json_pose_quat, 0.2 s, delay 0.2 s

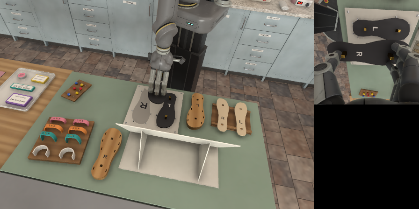R 360 70 150, 0 0 -100, 93 37 0, 139, tips 0 -79 177, 30 74 180, 0 83 177, -30 73 180. Base. Camera 1043 448 847, -58 -33 -75, -54 84 6
{"arm": {"position": [0.360, 0.070, 0.150], "rotation": [0.000, 0.563, 0.827, -0.001], "gripper": 0.139, "thumb": [0.000, -0.079, 0.177], "index": [0.030, 0.074, 0.180], "middle": [0.000, 0.083, 0.177], "ring": [-0.030, 0.073, 0.180]}, "base": [0.000, 0.000, 0.000]}

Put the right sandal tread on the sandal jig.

{"arm": {"position": [0.422, 0.034, 0.088], "rotation": [0.001, 0.563, 0.827, 0.000], "gripper": 0.124, "thumb": [0.000, -0.070, 0.178], "index": [0.030, 0.073, 0.180], "middle": [0.000, 0.069, 0.180], "ring": [-0.030, 0.072, 0.180]}}
